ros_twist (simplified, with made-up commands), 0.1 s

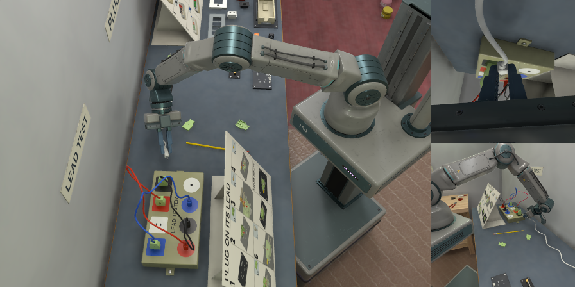R 542 -294 81, 38 64 -67, -92 36 -18, 13. Base. Camera 844 381 1238, -32 -44 -84, -80 60 -1

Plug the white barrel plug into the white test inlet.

twist: {linear: {x: 0.007, y: -0.005, z: 0.055}, angular: {x: -0.30, y: -0.32, z: 0.51}}
gripper: {position: 0.000}
cmd_vel: {linear: {x: 0.000, y: 0.000}, angular: {z: 0.00}}
